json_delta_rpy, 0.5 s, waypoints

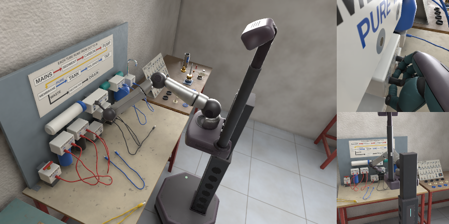R 719 105 159, 54 -3 -84, -5 -100 0, 4, tips 16 35 105, 18 63 107, 6 44 68, -10 41 60, -22 41 54. Base. Camera 43 1063 1161, 19 -76 -62, -93 -35 14

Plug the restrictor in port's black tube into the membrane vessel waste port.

{"arm": {"position": {"x": -85.0, "y": -16.0, "z": 17.7}, "rotation": {"roll": 0.0, "pitch": 0.1, "yaw": -7.3}, "grip": 0.17, "thumb": {"thumb_x": 1.0, "thumb_y": -10.6, "thumb_z": 1.8}, "index": {"index_x": -0.9, "index_y": 6.4, "index_z": 1.0}, "middle": {"middle_x": 0.0, "middle_y": -1.1, "middle_z": 6.9}, "ring": {"ring_x": 0.0, "ring_y": -0.5, "ring_z": 5.3}, "little": {"little_x": 0.0, "little_y": -0.6, "little_z": 3.9}}, "base": {"forward": 0.1, "left": 0.0, "turn_left": 0.0}}
